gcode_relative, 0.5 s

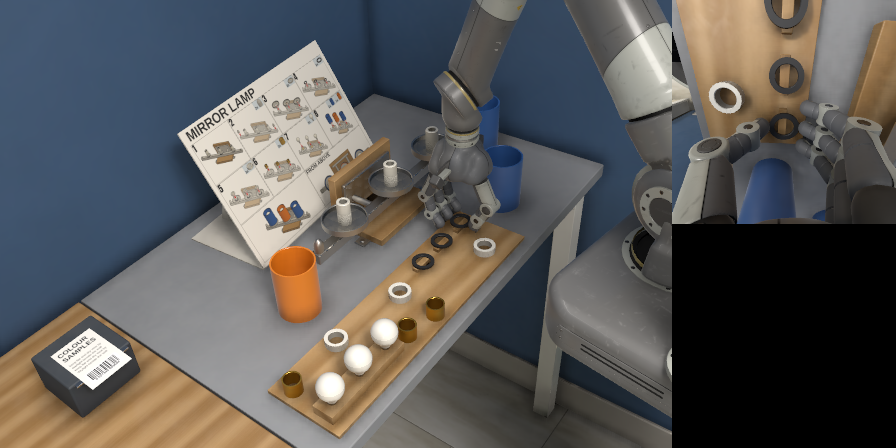R 515 -88 35, 1 0 -100, 99 15 1, 39, tips 0 -32 176, 30 29 178, 0 30 178, -30 29 178. Base. Camera -240 796 948, 62 -48 -62, -66 -74 -9

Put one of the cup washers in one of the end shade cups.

G91 G1 X11.5 Y-9.0 Z76.0 A0.0 B0.0 C0.0 S23.4
M100 (middle) 0.0 -1.8 -0.6
